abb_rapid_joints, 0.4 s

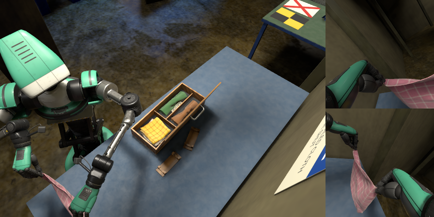R joints 95 33 -58 121 50 -106 86, 488 -45 1162, 28 19 -94, 94 -24 23, 0, tips 16 46 125, 22 54 127, 4 46 125, -13 47 122, -28 49 110. L joints 117 41 -97 74 112 -33 -11, 699 113 1175, 39 -31 -87, -68 54 -50, 0, tips 13 -47 123, 23 -47 125, 4 -46 125, -12 -47 122, -27 -49 109. Torso joints 238. Base. Camera 884 379 2069, -55 15 -82, 24 97 2
T_ROB_R: MoveAbsJ [95.2,33.4,-57.9,120.8,49.8,-105.9,85.9], vmax, fine, tool0;
T_ROB_R: g_MoveTo 0.0;
T_ROB_R: Set_thumb [16.1,45.8,124.9];
T_ROB_R: Set_index [22.2,54.3,126.8];
T_ROB_R: Set_middle [3.9,46.0,125.2];
T_ROB_R: Set_ring [-12.8,46.8,121.7];
T_ROB_R: Set_little [-27.6,49.0,109.6];
T_ROB_L: MoveAbsJ [117.0,41.2,-97.2,73.8,112.5,-33.1,-10.7], vmax, fine, tool0;
T_ROB_L: g_MoveTo 0.0;
T_ROB_L: Set_thumb [13.5,-47.1,122.5];
T_ROB_L: Set_index [23.0,-47.4,124.8];
T_ROB_L: Set_middle [3.7,-46.5,125.2];
T_ROB_L: Set_ring [-12.2,-47.4,121.9];
T_ROB_L: Set_little [-27.3,-49.4,109.4];
Set_torso [238.1];
Set_base [0.0,0.0,0.0];

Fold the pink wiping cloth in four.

T_ROB_R: MoveAbsJ [100.6,33.7,-61.3,118.8,52.8,-105.7,85.7], vmax, fine, tool0;
T_ROB_R: g_MoveTo 0.4;
T_ROB_R: Set_thumb [17.6,67.9,115.8];
T_ROB_R: Set_index [19.6,37.7,120.4];
T_ROB_R: Set_middle [4.6,40.9,122.5];
T_ROB_L: MoveAbsJ [117.3,41.2,-97.9,74.2,111.6,-32.7,-9.3], vmax, fine, tool0;
T_ROB_L: Set_thumb [17.3,-61.3,116.2];
T_ROB_L: Set_index [20.1,-36.6,120.5];
T_ROB_L: Set_middle [4.5,-40.8,123.0];
T_ROB_L: Set_ring [-12.2,-48.1,121.9];
